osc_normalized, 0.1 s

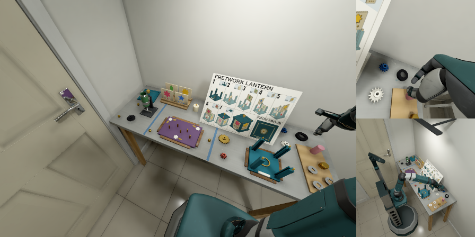R 574 -233 154, 0 0 -100, 90 -43 0, 2, tips 16 34 122, 16 58 123, 6 43 73. Base. Head 25 49. Camera 11 206 622, 59 28 -75, 42 -91 0

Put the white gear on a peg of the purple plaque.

[-0.002, 0.050, -0.043, 0.004, 0.001, 0.031, 0.68, 0.000, 0.000, 0.000, 0.000, 0.000, 0.000, 0.000, 0.000, 0.000, 0.000, 0.000, 0.000, 0.000, 0.000]
